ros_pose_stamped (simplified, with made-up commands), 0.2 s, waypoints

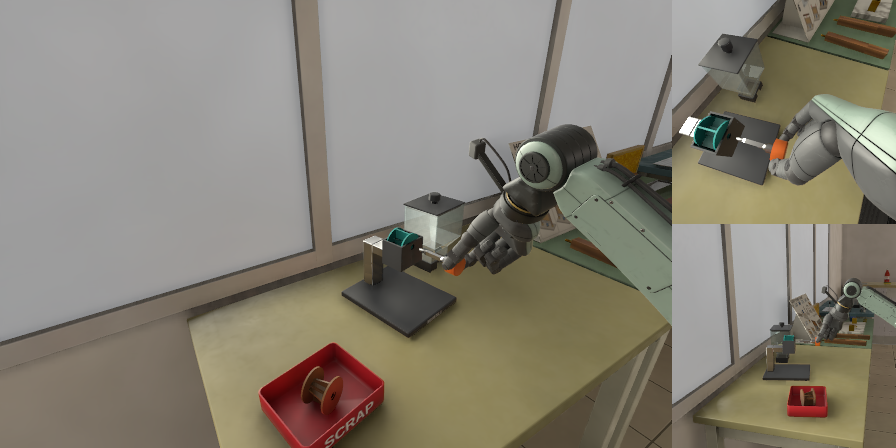R 568 60 915, 39 49 -78, 23 -87 -43, 17, tips 21 31 149, 22 80 150, 8 54 76, -14 52 67. Base. Camera 140 484 1260, 84 -36 -41, -41 -91 -5
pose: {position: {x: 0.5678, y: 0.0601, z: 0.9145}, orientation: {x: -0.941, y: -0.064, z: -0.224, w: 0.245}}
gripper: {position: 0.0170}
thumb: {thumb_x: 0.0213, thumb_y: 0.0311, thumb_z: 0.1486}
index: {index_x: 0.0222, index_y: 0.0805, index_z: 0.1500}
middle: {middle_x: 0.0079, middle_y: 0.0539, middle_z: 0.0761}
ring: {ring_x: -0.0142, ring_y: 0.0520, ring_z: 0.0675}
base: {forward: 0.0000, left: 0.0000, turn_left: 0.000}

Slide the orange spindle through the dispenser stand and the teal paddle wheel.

pose: {position: {x: 0.5721, y: 0.0609, z: 0.9146}, orientation: {x: -0.941, y: -0.064, z: -0.225, w: 0.245}}
gripper: {position: 0.0018}
thumb: {thumb_x: 0.0245, thumb_y: 0.0592, thumb_z: 0.1395}
index: {index_x: 0.0250, index_y: 0.0529, index_z: 0.1404}
middle: {middle_x: 0.0079, middle_y: 0.0534, middle_z: 0.0766}
ring: {ring_x: -0.0143, ring_y: 0.0520, ring_z: 0.0675}
base: {forward: -0.0001, left: 0.0000, turn_left: 0.000}
